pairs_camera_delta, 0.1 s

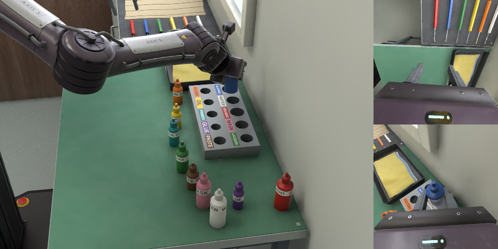R 121 -137 1287, 34 12 93, 90 25 -36, 37. L -198 -374 1543, 21 76 62, 97 -25 -3, 60. Base. Camera 1610, -1 -79 -62

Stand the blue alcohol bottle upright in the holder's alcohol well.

R: position x=+1 y=-11 z=+19 rotation rx=+1.9 ry=+0.7 rz=+0.7 grip=-5 | L: position x=+0 y=+0 z=+0 | base forward=+0 left=+0 turn_left=+0.0
